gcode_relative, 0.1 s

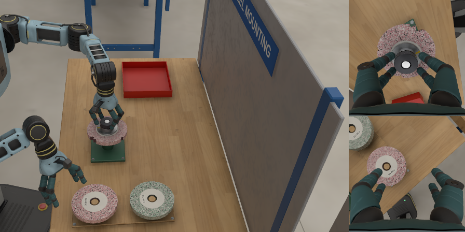R 510 -328 157, 39 -17 -90, -41 -91 0, 98, tips 19 -57 131, 19 57 131, -19 58 131, -19 -57 131. L 526 26 143, 0 0 -100, -98 18 0, 46, tips 19 31 131, 19 -31 131, -19 -31 131, -19 30 131. Base. Camera 917 -1114 1199, -9 76 -65, 98 19 8

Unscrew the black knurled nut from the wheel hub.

T1 G91 G1 X0.0 Y0.0 Z0.0 A0.0 B0.0 C0.0 S98.0
T2 G91 G1 X-0.2 Y0.6 Z0.8 A0.0 B0.0 C-11.0 S45.5
